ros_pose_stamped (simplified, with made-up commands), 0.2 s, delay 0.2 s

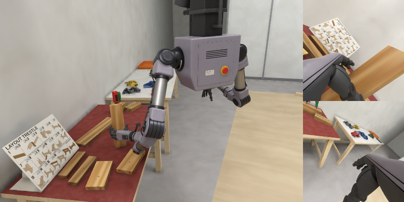R 499 -372 177, 0 0 -100, 100 0 0, 96, tips 15 -12 123, 26 105 124, 5 106 125, -16 106 122, -40 102 103. L 328 445 163, 100 1 -1, 1 -100 0, 96, tips 15 10 124, 26 -104 125, 5 -104 126, -16 -104 122, -39 -100 104. Base. Camera -948 657 801, 88 -32 -34, -35 -93 -6
right_pose: {position: {x: 0.4991, y: -0.3725, z: 0.1767}, orientation: {x: 0.707, y: 0.707, z: 0.000, w: 0.000}}
right_gripper: {position: 0.0960}
right_thumb: {thumb_x: 0.0150, thumb_y: -0.0120, thumb_z: 0.1231}
right_index: {index_x: 0.0259, index_y: 0.1054, index_z: 0.1244}
right_middle: {middle_x: 0.0050, middle_y: 0.1063, middle_z: 0.1253}
right_ring: {ring_x: -0.0161, ring_y: 0.1062, ring_z: 0.1217}
right_little: {little_x: -0.0397, little_y: 0.1020, little_z: 0.1032}
left_pose: {position: {x: 0.3283, y: 0.4449, z: 0.1631}, orientation: {x: -0.709, y: -0.003, z: -0.705, w: 0.003}}
left_gripper: {position: 0.0960}
left_thumb: {thumb_x: 0.0150, thumb_y: 0.0101, thumb_z: 0.1237}
left_index: {index_x: 0.0257, index_y: -0.1038, index_z: 0.1249}
left_middle: {middle_x: 0.0050, middle_y: -0.1036, middle_z: 0.1259}
left_ring: {ring_x: -0.0159, ring_y: -0.1037, ring_z: 0.1220}
left_little: {little_x: -0.0394, little_y: -0.1004, little_z: 0.1041}
base: {forward: 0.0000, left: 0.0000, turn_left: 0.000}

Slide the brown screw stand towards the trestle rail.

right_pose: {position: {x: 0.4984, y: -0.3724, z: 0.1763}, orientation: {x: 0.707, y: 0.707, z: 0.000, w: 0.000}}
left_pose: {position: {x: 0.2739, y: 0.4512, z: 0.1964}, orientation: {x: -0.662, y: -0.035, z: -0.749, w: -0.011}}
left_thumb: {thumb_x: 0.0152, thumb_y: 0.0126, thumb_z: 0.1231}
left_index: {index_x: 0.0264, index_y: -0.1055, index_z: 0.1246}
left_middle: {middle_x: 0.0050, middle_y: -0.1065, middle_z: 0.1258}
left_ring: {ring_x: -0.0166, ring_y: -0.1064, ring_z: 0.1219}
left_little: {little_x: -0.0400, little_y: -0.1026, little_z: 0.1031}
